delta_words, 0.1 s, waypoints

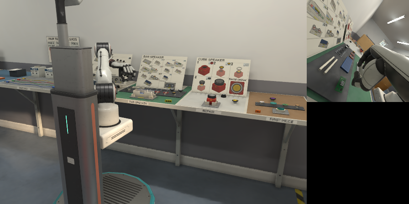R -186 402 1946, 38 88 -28, 85 -45 -26, 10, tips 24 44 155, 25 88 157, 9 62 105, -14 57 94, -30 56 84. Base. Camera 493, 0 29 96, 100 0 0

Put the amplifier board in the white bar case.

R right 0 tipaway 0 close 1t500500500i500500500m500500500r500499500l500500500 B499519500
